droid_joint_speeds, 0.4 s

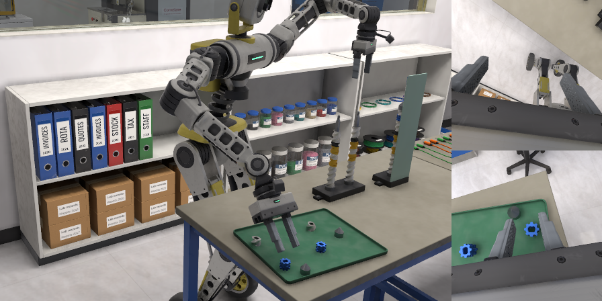R joints 76 70 -105 76 -128 30 59, 549 -543 69, 62 -26 -74, -39 -92 0, 36. L joints -19 126 29 109 124 -84 32, 378 317 333, 0 0 -100, 0 -100 0, 110. Torso joints 399. Base. Camera 1030 -1572 741, -51 78 -36, 83 56 4

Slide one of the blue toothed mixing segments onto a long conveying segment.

[-0.26, -0.16, 0.03, -0.23, -0.18, -0.20, 0.22, 0.67, 0.00, 0.00, 0.00, 0.00, 0.00, 0.00, 0.00, 0.00, 0.000, 0.000, 0.000, 0.000]
